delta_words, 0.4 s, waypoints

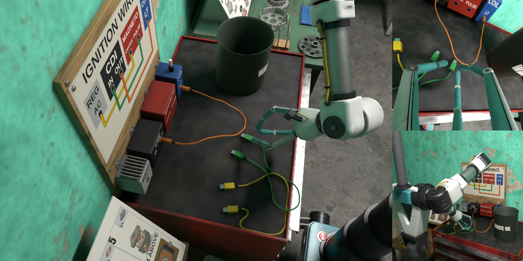R 172 798 529, -58 72 37, 53 0 85, 22, tips 0 -36 199, 7 4 199, -8 4 200. Camera 857, -1 83 55, 100 1 0

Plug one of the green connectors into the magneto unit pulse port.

R down 4 tipaway 0 open 1i500500500m500500500
